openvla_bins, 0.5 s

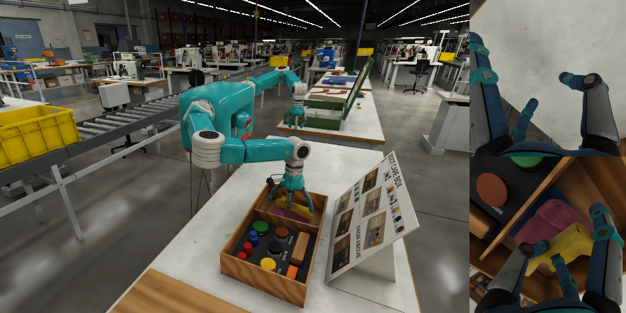R 197 171 866, -2 92 38, 43 -34 84, 0, tips 0 -6 124, 75 0 122, 0 8 124, -75 0 122. L 363 -180 1437, 2 90 44, 97 9 -22, 47, tips 0 30 123, 96 0 109, 0 -30 123, -96 0 108. Base. Camera 616, -1 -90 -43

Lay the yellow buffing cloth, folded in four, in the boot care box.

123 141 123 123 127 130 0 128 128 128 128 128 128 128 128 128 128 128 128 128 128 128 128 128 128 95 128 128 128 128 128 128 128 128 128 128 128 128 128 128 128
